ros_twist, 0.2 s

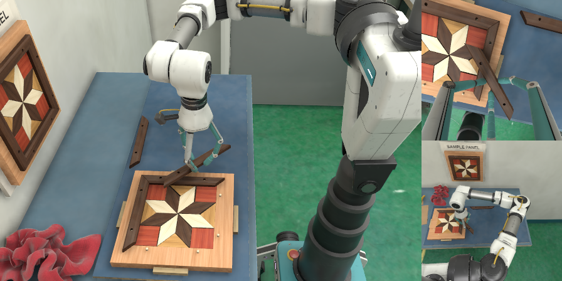R 412 -39 74, 0 0 -100, -29 -96 0, 31, tips 0 -21 199, 21 12 200, -19 9 199. Base. Camera 336 621 799, 4 -72 -70, -100 -4 -2

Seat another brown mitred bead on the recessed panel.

twist: {linear: {x: -0.064, y: 0.130, z: -0.001}, angular: {x: -0.01, y: 0.00, z: 0.72}}
gripper: {position: 0.016}
thumb: {thumb_x: 0.000, thumb_y: 0.000, thumb_z: 0.000}
index: {index_x: 0.000, index_y: 0.000, index_z: 0.000}
middle: {middle_x: 0.000, middle_y: 0.000, middle_z: 0.000}
cmd_vel: {linear: {x: 0.000, y: 0.000}, angular: {z: 0.00}}
